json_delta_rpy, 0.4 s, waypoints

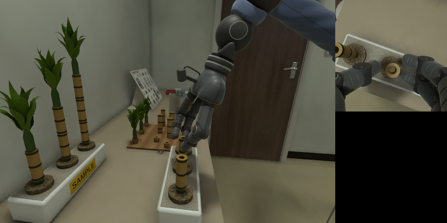R 816 171 153, 36 10 -93, 31 -95 2, 32, tips 0 -28 176, 15 26 178, -15 27 178. Base. Camera 796 566 344, 15 -94 -29, -99 -16 1

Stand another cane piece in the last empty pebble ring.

{"arm": {"position": {"x": 8.0, "y": -38.0, "z": 39.7}, "rotation": {"roll": 0.0, "pitch": -0.4, "yaw": -1.6}, "thumb": {"thumb_x": 0.0, "thumb_y": -0.1, "thumb_z": 0.0}, "index": {"index_x": 0.0, "index_y": 0.5, "index_z": 0.0}, "middle": {"middle_x": 0.0, "middle_y": -0.2, "middle_z": -0.1}}}
